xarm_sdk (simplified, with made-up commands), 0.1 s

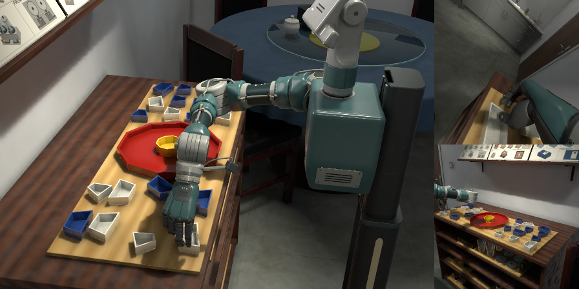R 378 172 62, 1 0 -100, 7 100 0, 14, tips 15 32 125, 24 62 125, 7 61 125, -10 40 66, -21 39 59. Base. Camera 174 1240 944, 11 -86 -49, -99 -14 3
arm.set_servo_cartesian([377.5, 171.9, 62.2, 179.9, 0.5, 175.8])
arm.set_gripper_position(127)
arm.move_thumb(14.5, 31.9, 124.8)
arm.move_index(23.9, 61.5, 125.5)
arm.move_middle(6.6, 61.0, 125.0)
arm.move_ring(-9.8, 39.9, 66.0)
arm.move_little(-21.1, 38.8, 59.5)
base.move(0.0, 0.0, 0.0)

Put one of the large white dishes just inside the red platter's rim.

arm.set_servo_cartesian([378.1, 171.9, 51.4, 179.9, 0.5, 175.8])
arm.set_gripper_position(126)
arm.move_thumb(14.5, 32.0, 124.8)
arm.move_middle(6.5, 61.1, 124.9)
arm.move_ring(-9.9, 39.9, 65.8)
arm.move_little(-20.8, 38.8, 59.5)
